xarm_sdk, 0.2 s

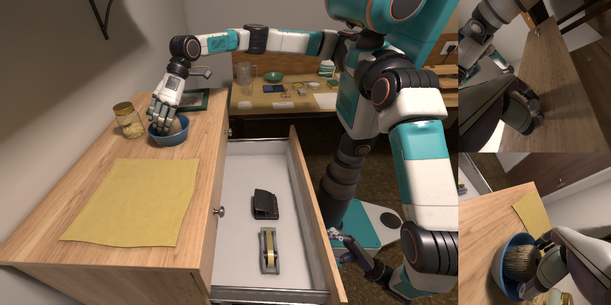R 678 138 457, 43 0 -90, 1 100 0, 82, tips 14 -1 122, 21 95 121, 4 96 123, -13 96 120, -28 95 102. L 178 351 66, 100 -1 -5, -1 91 -42, 33, tips 15 -29 121, 21 -70 123, 4 -83 122, -12 -73 119, -28 -75 107. Camera 420 696 796, 10 -75 -65, -99 -6 -8
right.set_servo_cartesian([677.9, 137.8, 456.6, 179.8, 25.8, 179.5])
right.set_gripper_position(745)
right.move_thumb(14.4, -1.1, 121.7)
right.move_index(21.4, 94.7, 121.2)
right.move_middle(3.7, 96.2, 123.1)
right.move_ring(-12.7, 96.0, 119.9)
right.move_little(-28.3, 94.7, 102.0)
left.set_servo_cartesian([178.2, 350.8, 66.0, -96.6, 64.9, -96.8])
left.set_gripper_position(300)
left.move_thumb(15.5, -28.8, 120.9)
left.move_index(21.4, -70.4, 122.8)
left.move_middle(4.0, -82.9, 122.5)
left.move_ring(-12.4, -73.4, 119.0)
left.move_little(-27.7, -75.3, 107.5)

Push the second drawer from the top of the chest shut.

right.set_servo_cartesian([673.5, 134.8, 493.0, 179.8, 25.8, 179.6])
right.set_gripper_position(749)
right.move_thumb(14.5, -1.0, 121.7)
right.move_index(21.4, 95.4, 121.4)
right.move_middle(3.8, 96.8, 123.0)
right.move_ring(-12.7, 96.5, 119.8)
right.move_little(-28.2, 94.7, 102.0)
left.set_servo_cartesian([206.7, 352.7, 65.5, -96.8, 65.0, -96.6])
left.set_gripper_position(379)
left.move_thumb(15.5, -18.9, 121.9)
left.move_index(21.4, -78.4, 122.8)
left.move_middle(4.0, -82.3, 122.8)
left.move_ring(-12.4, -79.4, 119.5)
left.move_little(-27.7, -80.9, 106.5)
